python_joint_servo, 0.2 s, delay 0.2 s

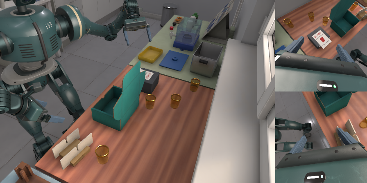R joints 56 49 -42 105 -74 85 -44, 435 -140 145, -7 68 -73, 100 6 -3, 106. L joints -15 58 61 124 -86 95 -19, 351 426 225, 66 -32 -67, -52 -85 -10, 110. Torso joints 268. Base. Camera 1046 -348 733, -51 58 -63, 72 69 5
right.servo_j([0.978, 0.861, -0.735, 1.835, -1.288, 1.492, -0.760])
right.gripper.move(0.106)
left.servo_j([-0.263, 1.005, 1.063, 2.167, -1.495, 1.650, -0.338])
left.gripper.move(0.110)
torso.move(0.268)
base.move(0.000, 0.000, 0.000)

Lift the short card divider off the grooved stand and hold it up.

right.servo_j([1.147, 0.740, -0.872, 1.587, -1.473, 1.678, -0.920])
right.gripper.move(0.052)
